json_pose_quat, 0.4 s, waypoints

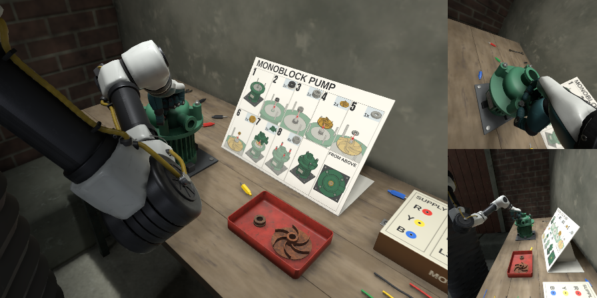R 415 -372 193, 8 -2 -100, 98 -18 8, 8, tips 18 30 106, 18 63 108, 6 43 67, -10 41 59, -22 40 54. Base. Camera -315 -438 592, 82 -9 -57, -12 -99 -1
{"arm": {"position": [0.415, -0.372, 0.193], "rotation": [0.035, 0.768, 0.640, 0.022], "gripper": 0.008, "thumb": [0.018, 0.030, 0.106], "index": [0.018, 0.063, 0.108], "middle": [0.006, 0.043, 0.067], "ring": [-0.010, 0.041, 0.059], "little": [-0.022, 0.040, 0.054]}, "base": [0.000, 0.000, 0.000]}

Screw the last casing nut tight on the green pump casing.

{"arm": {"position": [0.416, -0.369, 0.194], "rotation": [0.041, 0.509, 0.860, 0.016], "gripper": 0.003, "thumb": [0.018, 0.034, 0.107], "index": [0.018, 0.060, 0.107], "middle": [0.006, 0.044, 0.074], "ring": [-0.010, 0.041, 0.066], "little": [-0.021, 0.039, 0.060]}, "base": [0.000, 0.000, -0.001]}
